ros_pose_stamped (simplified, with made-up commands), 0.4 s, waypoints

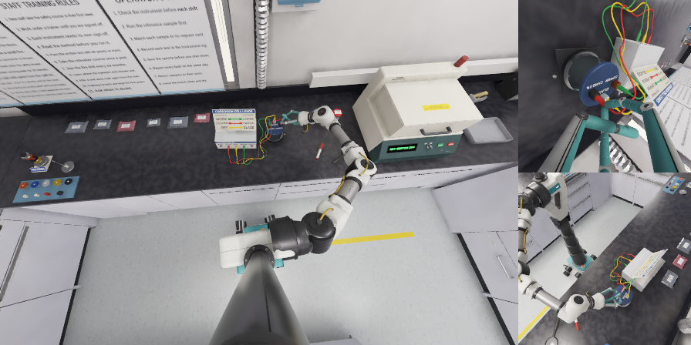R 724 -278 165, 45 63 -63, 37 52 77, 32, tips 0 54 155, 5 3 196, -6 4 195. Base. Camera 31 -18 1109, 36 -5 -93, -16 -99 0
pose: {position: {x: 0.7239, y: -0.2780, z: 0.1653}, orientation: {x: 0.274, y: 0.862, z: 0.407, w: 0.129}}
gripper: {position: 0.0320}
thumb: {thumb_x: 0.0000, thumb_y: 0.0536, thumb_z: 0.1546}
index: {index_x: 0.0053, index_y: 0.0033, index_z: 0.1955}
middle: {middle_x: -0.0064, middle_y: 0.0037, middle_z: 0.1955}
base: {forward: 0.0000, left: 0.0000, turn_left: 0.000}

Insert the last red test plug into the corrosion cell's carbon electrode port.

pose: {position: {x: 0.7213, y: -0.2816, z: 0.1433}, orientation: {x: 0.275, y: 0.863, z: 0.404, w: 0.125}}
gripper: {position: 0.0366}
thumb: {thumb_x: 0.0000, thumb_y: 0.0537, thumb_z: 0.1545}
index: {index_x: -0.0102, index_y: -0.0031, index_z: 0.1886}
middle: {middle_x: 0.0091, middle_y: -0.0038, middle_z: 0.1886}
base: {forward: -0.0001, left: 0.0000, turn_left: 0.000}
